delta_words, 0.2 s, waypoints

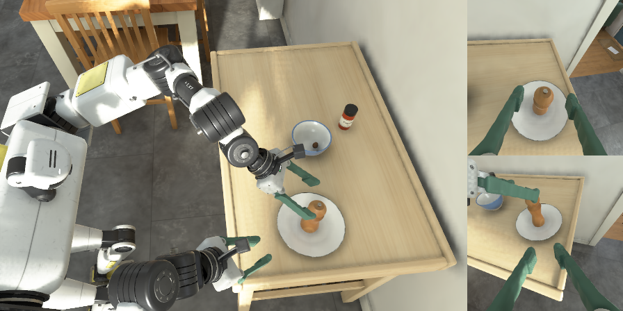R 55 790 235, 64 67 37, 50 0 -87, 34. L 188 769 363, 72 67 -18, -24 0 -97, 80. Camera 1796, 0 84 54, 100 1 0

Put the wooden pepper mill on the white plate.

R right 0 tipaway 0 L left 19 up 35 away 5 tipaway 0
